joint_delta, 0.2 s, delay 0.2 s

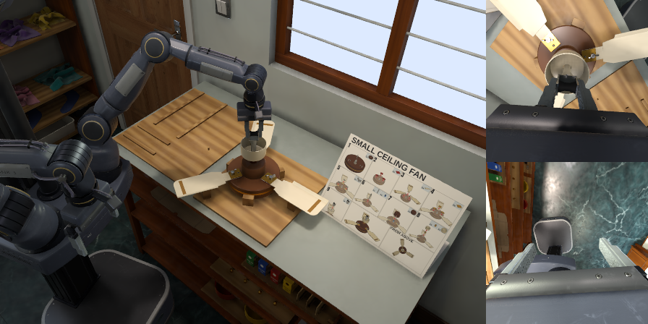R joints -4 7 15 91 -21 89 20, 395 -206 400, 0 0 -100, 0 -100 0, 110. L joints 24 34 12 65 -27 78 -73, 538 418 257, 0 0 -100, -90 -44 0, 33. Torso joints 580. Base. Camera 948 -627 1201, -29 66 -69, 92 39 -1

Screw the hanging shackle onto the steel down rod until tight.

L503501502496506504496521 B500500500
